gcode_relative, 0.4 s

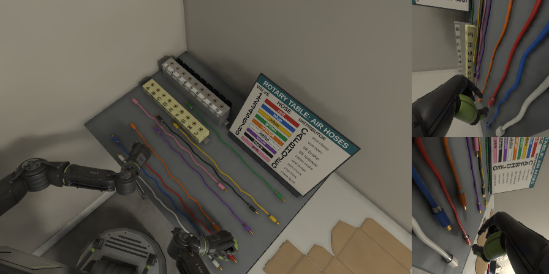R 259 -531 41, -36 -64 -68, 87 -50 0, 13, tips 15 27 124, 15 66 125, 6 44 74, -10 40 66, -21 39 60. L 529 -71 38, 38 63 -68, -86 51 0, 12, tips 15 -27 124, 15 -66 125, 6 -44 74, -10 -40 66, -21 -39 59. Base. Camera 225 -436 1034, 40 10 -91, 26 -96 1

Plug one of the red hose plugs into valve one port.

T1 G91 G1 X-2.2 Y0.5 Z-11.8 A0.2 B-0.4 C-0.8 S7.5
T1 M100 (thumb) -0.1 5.6 -1.5
T1 M100 (index) 1.0 -4.6 -1.5
T2 G91 G1 X0.8 Y1.5 Z-9.7 A-0.2 B-0.3 C-0.2 S7.9
T2 M100 (thumb) -0.1 -5.7 -0.5
T2 M100 (index) 0.8 3.9 -0.5
T2 M100 (ring) 0.0 -0.5 -1.1
